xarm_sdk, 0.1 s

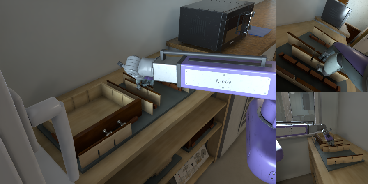R 626 -190 84, 22 -15 -96, -32 -94 7, 16, tips 15 32 122, 24 63 123, 6 63 123, -9 32 78, -19 33 70. Base. Camera 273 700 646, 33 -78 -53, -93 -37 -3
arm.set_servo_cartesian([625.9, -189.6, 83.8, 175.6, -15.2, -17.8])
arm.set_gripper_position(143)
arm.move_thumb(15.3, 31.9, 122.2)
arm.move_index(23.6, 62.6, 122.9)
arm.move_middle(6.0, 62.5, 122.8)
arm.move_ring(-8.8, 31.7, 78.4)
arm.move_little(-18.7, 32.7, 70.4)
base.move(0.0, 0.0, 0.0)

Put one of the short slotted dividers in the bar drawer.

arm.set_servo_cartesian([626.0, -189.6, 83.7, 175.7, -15.2, -17.8])
arm.set_gripper_position(32)
arm.move_thumb(15.8, 41.0, 121.2)
arm.move_index(21.6, 56.1, 121.4)
arm.move_middle(4.5, 58.0, 122.3)
arm.move_ring(-8.8, 31.6, 77.9)
arm.move_little(-18.1, 32.1, 71.0)
base.move(0.1, 0.1, 0.0)
